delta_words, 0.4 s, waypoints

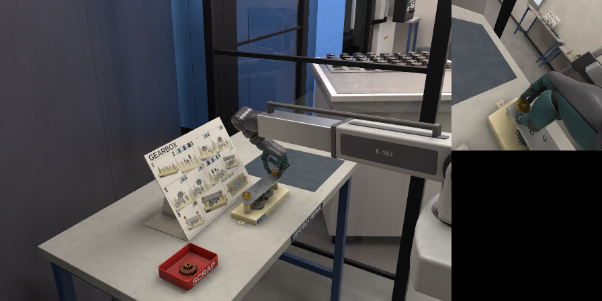R 160 678 1393, 0 100 0, 98 0 -18, 26, tips 15 26 122, 24 66 123, 6 67 123, -8 29 64, -17 31 56. Base. Camera 778, -1 39 92, 100 3 0

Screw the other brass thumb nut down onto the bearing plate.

R near 1 ccw 15 open 4t499498500i500502500m500503500r499500500l501500500 B500500500
